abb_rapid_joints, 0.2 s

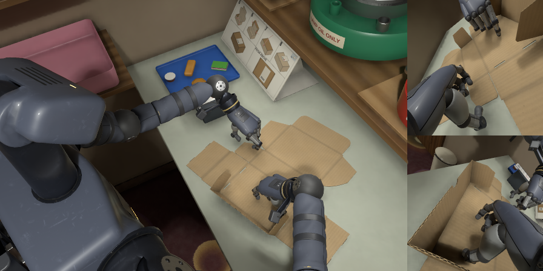R joints 37 29 -53 85 76 -67 -58, 477 -71 15, 1 0 -100, -6 100 0, 47, tips 14 4 123, 15 89 124, 6 43 75, -10 40 66, -21 39 60. L joints 39 17 -27 57 71 -76 -77, 588 131 13, 1 -11 -99, -13 99 -11, 31, tips 16 -15 107, 16 -78 107, 6 -44 74, -9 -40 66, -22 -39 60. Torso joints 756. Base. Camera 42 -448 1064, 35 52 -78, 76 -65 -10
T_ROB_R: MoveAbsJ [36.6,28.8,-53.1,85.5,75.9,-67.4,-58.4], vmax, fine, tool0;
T_ROB_R: g_MoveTo 47.2;
T_ROB_R: Set_thumb [14.0,3.9,122.9];
T_ROB_R: Set_index [14.7,88.9,123.9];
T_ROB_R: Set_middle [6.3,43.4,74.5];
T_ROB_R: Set_ring [-9.6,40.4,66.0];
T_ROB_R: Set_little [-21.5,39.0,59.8];
T_ROB_L: MoveAbsJ [38.9,16.8,-27.1,56.7,71.1,-76.0,-76.8], vmax, fine, tool0;
T_ROB_L: g_MoveTo 30.8;
T_ROB_L: Set_thumb [16.2,-15.3,107.2];
T_ROB_L: Set_index [15.9,-78.1,107.4];
T_ROB_L: Set_middle [6.2,-44.1,74.4];
T_ROB_L: Set_ring [-9.5,-40.0,66.0];
T_ROB_L: Set_little [-21.6,-38.9,59.6];
Set_torso [755.6];
Set_base [0.0,0.0,0.0];

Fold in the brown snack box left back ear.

T_ROB_R: MoveAbsJ [36.1,28.1,-53.6,83.6,75.7,-66.9,-59.7], vmax, fine, tool0;
T_ROB_R: g_MoveTo 46.9;
T_ROB_R: Set_thumb [12.5,5.9,122.9];
T_ROB_R: Set_index [14.8,90.8,124.2];
T_ROB_R: Set_middle [6.3,43.4,74.6];
T_ROB_R: Set_ring [-9.6,40.4,66.1];
T_ROB_R: Set_little [-20.8,39.3,59.2];
T_ROB_L: MoveAbsJ [39.4,16.0,-27.2,54.2,71.1,-75.3,-78.3], vmax, fine, tool0;
T_ROB_L: g_MoveTo 30.6;
T_ROB_L: Set_thumb [16.0,-14.9,107.5];
T_ROB_L: Set_index [16.5,-78.4,107.2];
T_ROB_L: Set_middle [6.2,-44.0,74.4];
T_ROB_L: Set_ring [-9.5,-39.9,66.0];
T_ROB_L: Set_little [-21.4,-38.9,59.1];
Set_torso [754.8];
